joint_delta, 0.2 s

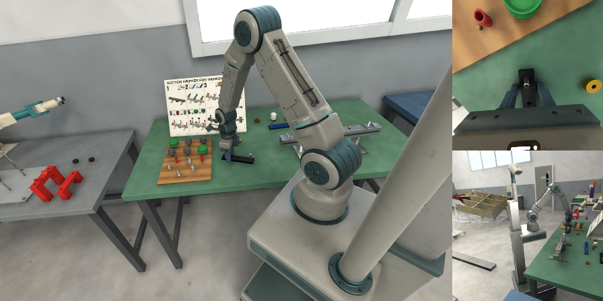R joints 10 37 0 120 0 23 -33, 486 -73 814, 0 0 -100, 40 -91 0, 42. Torso joints 514. Base. Camera -33 451 1451, 56 -54 -63, -74 -66 -9

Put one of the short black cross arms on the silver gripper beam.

R499501499499500501501477
